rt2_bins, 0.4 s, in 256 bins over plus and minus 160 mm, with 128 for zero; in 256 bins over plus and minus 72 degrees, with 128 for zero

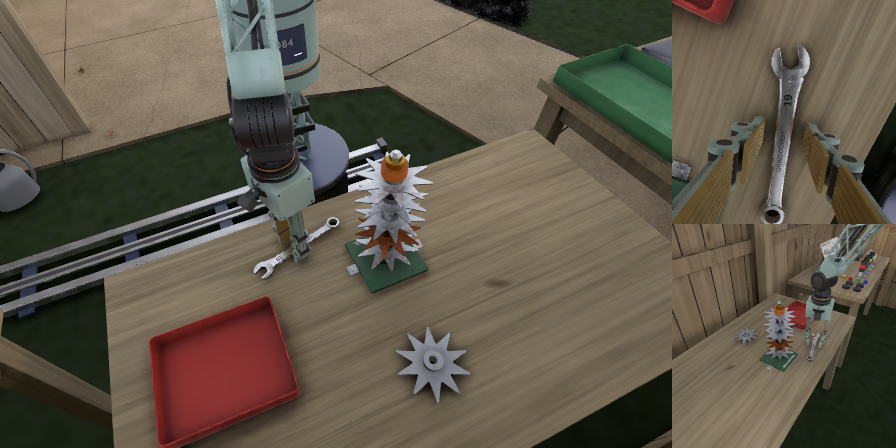R 844 -244 29, 0 0 -100, -97 -25 0, 50. Camera 1362 -327 741, -58 21 -79, 39 92 -4

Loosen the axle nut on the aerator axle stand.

0 128 128 124 128 128 128 183
